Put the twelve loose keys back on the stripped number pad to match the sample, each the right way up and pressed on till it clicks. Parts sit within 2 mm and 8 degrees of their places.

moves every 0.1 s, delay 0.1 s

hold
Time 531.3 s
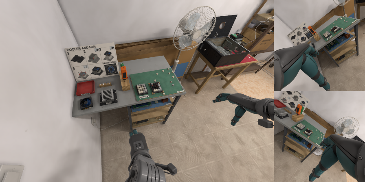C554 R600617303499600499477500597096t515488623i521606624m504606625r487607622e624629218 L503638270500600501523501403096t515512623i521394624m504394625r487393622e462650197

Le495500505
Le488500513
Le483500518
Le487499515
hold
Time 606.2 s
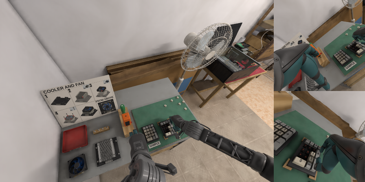C554 R564686318501600495478505597010t518530606i517565609m507543574r490540566e636610240 L505635276500600501523501403096t515512623i521394624m504394625r487393622e458648209

R542498558502525500500
R543498560502526500500e481516520
R543499560502526500500e477516525
R542500558503525499500e474515528
R539501553503523499500
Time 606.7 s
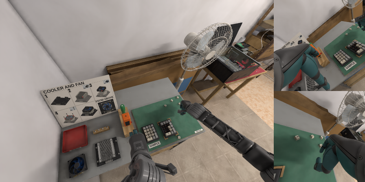C554 R586686348499600497522503598009t518530606i517565608m507543574r490540566e627618249 L505635276500600501523501403096t515512623i521394624m504394625r487393622e458648209

R530504541502518499500
R521508528501512499500
R511510514501506499500
R504509505
hold
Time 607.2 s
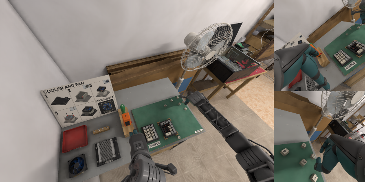C554 R599689367499600499548501588009t518530606i517565608m507543574r490540566e616622260 L505635276500600501523501403096t515512623i521394624m504394625r487393622e458648209

R499502500
hold
hold
R499503502
R497506504
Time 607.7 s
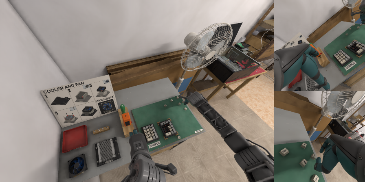C554 R599690367500600500548500588009t518530606i517565608m507543574r490540566e615623260 L505635276500600501523501403096t515512623i521394624m504394625r487393622e458648209

R496510505
R496512504
R498512502
R500509501
hold
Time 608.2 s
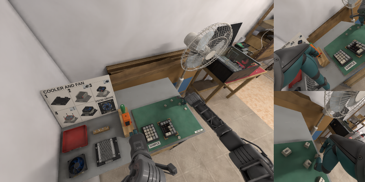C554 R598695369500600500548500588009t518530606i517565608m507543574r490540566e612624262 L505635276500600501523501403096t515512623i521394624m504394625r487393622e458648209

R500502500
hold
hold
Rt500504500i501495500
hold
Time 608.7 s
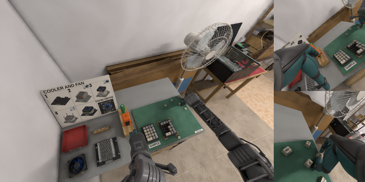C554 R598697369500600500548500588009t518530606i517565608m507543574r490540566e611625262 L505635276500600501523501403096t515512623i521394624m504394625r487393622e458648209

Ri501495500
Rt499502500i500495500
Rt500498500i500499500
Rt500500498i500498498m500500499r500500499
R500500500t501503497i501496497m500500497r500500497
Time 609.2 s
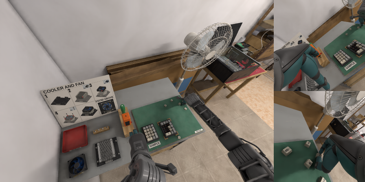C554 R598697369500600500548500588004t518532607i518559609m507543574r490540566e611625262 L505635276500600501523501403096t515512623i521394624m504394625r487393622e458648209

R500497500t500503498
R500493500t500504498i501495498m500500497r500500497
R501489500m500500497r500500497
R500487500m500500497
R500488500m500500497r500500497
